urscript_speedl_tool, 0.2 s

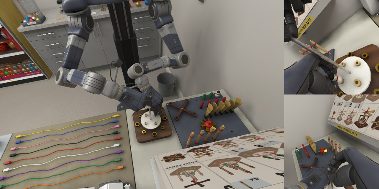R -20 475 383, 43 76 49, 76 -1 -65, 2, tips 15 39 124, 24 56 125, 6 56 126, -10 43 56, -22 42 51. L 13 622 411, 19 98 -5, -52 15 84, 16, tips 14 -30 124, 25 -62 126, 7 -62 125, -10 -43 56, -22 -42 51. Base. Camera 708, -7 76 65, 100 9 0

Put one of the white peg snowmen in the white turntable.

speedl(in_tool([0.000, 0.000, 0.000, 0.00, 0.00, 0.00]), a=5) # right
rq_move(239) # right
set_thumb([-0.003, -0.022, 0.004]) # right
set_index([0.001, 0.015, 0.002]) # right
set_middle([0.001, 0.023, 0.003]) # right
set_ring([0.000, 0.000, 0.000]) # right
set_little([0.000, 0.000, 0.000]) # right
speedl(in_tool([-0.034, -0.015, -0.069, -0.04, 0.03, -0.05]), a=5) # left
rq_move(177) # left
set_thumb([0.003, 0.003, 0.001]) # left
set_index([-0.002, -0.010, -0.002]) # left
set_middle([0.000, -0.009, -0.001]) # left
set_ring([0.000, 0.009, 0.021]) # left
set_little([0.000, 0.010, 0.023]) # left
set_base([0.000, 0.000, 0.00])
